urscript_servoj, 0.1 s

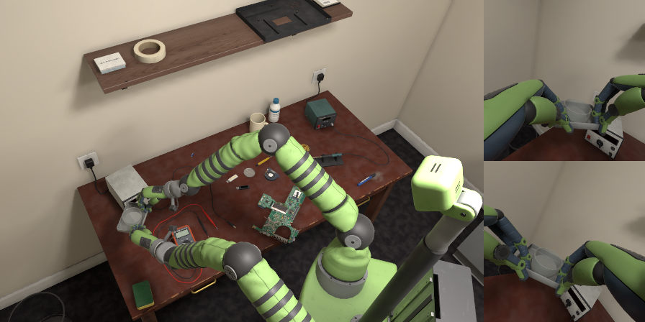R joints 8 47 2 93 12 -16 -32, 813 -262 986, 30 6 -95, 95 2 30, 0, tips 15 33 146, 24 47 144, 6 48 144. L joints -40 74 -27 82 6 -34 54, 804 -179 982, 40 -65 -64, -92 -27 -30, 0, tips 16 -35 146, 18 -49 144, 6 -35 77. Torso joints 578. Camera 308 523 2363, 12 -63 -77, -97 -25 5
servoj([0.1335, 0.8204, 0.0274, 1.6273, 0.2159, -0.2810, -0.5576]) # right
rq_move(255) # right
set_thumb([0.015, 0.033, 0.146]) # right
set_index([0.024, 0.047, 0.144]) # right
set_middle([0.006, 0.048, 0.144]) # right
servoj([-0.6950, 1.2997, -0.4675, 1.4254, 0.1021, -0.5895, 0.9367]) # left
rq_move(255) # left
set_thumb([0.016, -0.035, 0.146]) # left
set_index([0.018, -0.049, 0.144]) # left
set_middle([0.006, -0.035, 0.077]) # left
set_torso([0.578])

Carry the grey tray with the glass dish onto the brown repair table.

servoj([0.1600, 0.9616, 0.0720, 1.5696, 0.1726, -0.3542, -0.5598]) # right
set_thumb([0.017, 0.052, 0.144]) # right
set_index([0.020, 0.035, 0.138]) # right
set_middle([0.005, 0.041, 0.140]) # right
servoj([-0.6285, 1.4014, -0.4681, 1.3927, 0.1046, -0.6718, 0.9415]) # left
set_thumb([0.015, -0.053, 0.143]) # left
set_index([0.019, -0.032, 0.135]) # left
set_middle([0.007, -0.035, 0.074]) # left
